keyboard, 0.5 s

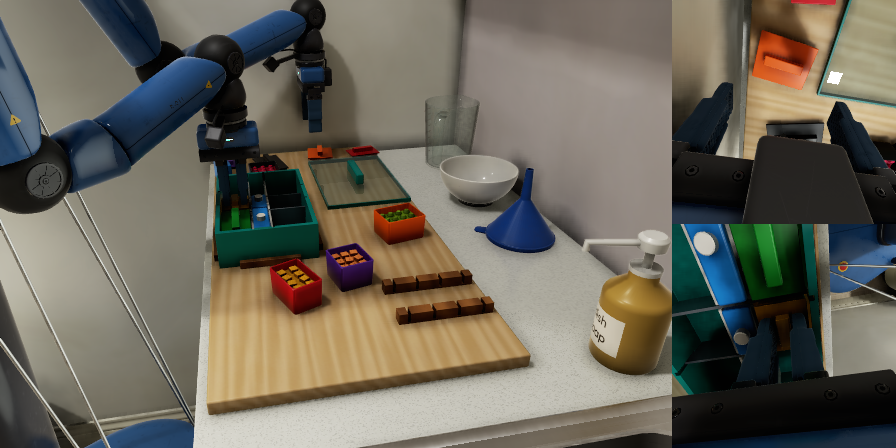R -178 364 832, 0 100 0, -98 0 -19, 17. L -61 338 1193, 0 100 0, 18 0 -98, 94. Base. Camera 445, -1 45 89, 100 2 0

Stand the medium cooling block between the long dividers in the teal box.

R> d1 r27 s8 i1 l1 L> a32 r2 s24 q18 x48
